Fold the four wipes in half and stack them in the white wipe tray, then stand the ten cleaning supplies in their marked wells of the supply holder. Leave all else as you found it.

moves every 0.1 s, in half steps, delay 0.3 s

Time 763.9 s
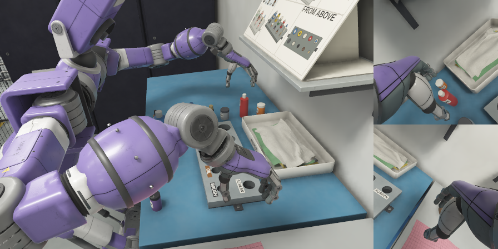C532 R522604349500600500599500516062t515508624i521586625m504585625r488586622e435567306 L545609500500600500400500507083t515502625i521404626m504404626r487404621e460586538

Lt500501500i500498500m500499500r500501500
Lt500504500i501495500m500496500r500517498
Lt500508499i502492499m501493500r501546482
Lt500509499i502493499m502491500r502553457
Li502495499m502493499r503536450
Lr502513466
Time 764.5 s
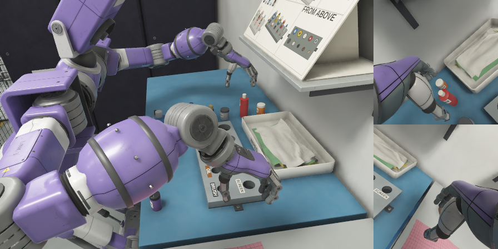C532 R522604349500600500599500516062t515508624i521586625m504585625r488586622e434567306 L545609500500600500400500507086t515503625i521402625m504403626r487408621e460586538

Lt500502500
Lm500499500r500500494
hold
hold
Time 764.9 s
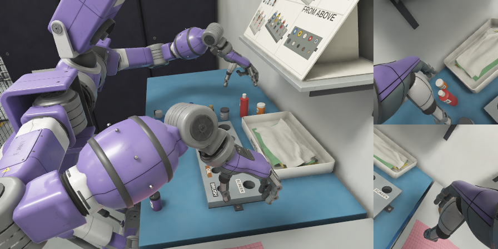C532 R522604349500600500599500516062t515508624i521586625m504585625r488586622e435567306 L545609500500600500400500507096t515511623i524394624m506394625r490460572e460586538

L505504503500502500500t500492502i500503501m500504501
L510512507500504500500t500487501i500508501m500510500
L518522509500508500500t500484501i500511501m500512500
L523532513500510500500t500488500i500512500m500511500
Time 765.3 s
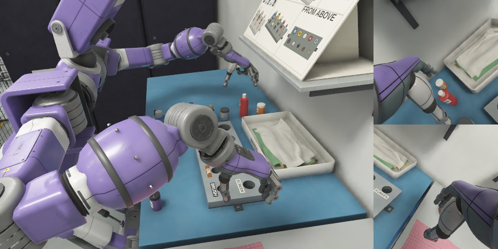C532 R522604349500600500599500516062t515508624i521586625m504585625r488586622e435567306 L545609500500600500400500507096t515513623i524394624m506393625r490460567e460586538

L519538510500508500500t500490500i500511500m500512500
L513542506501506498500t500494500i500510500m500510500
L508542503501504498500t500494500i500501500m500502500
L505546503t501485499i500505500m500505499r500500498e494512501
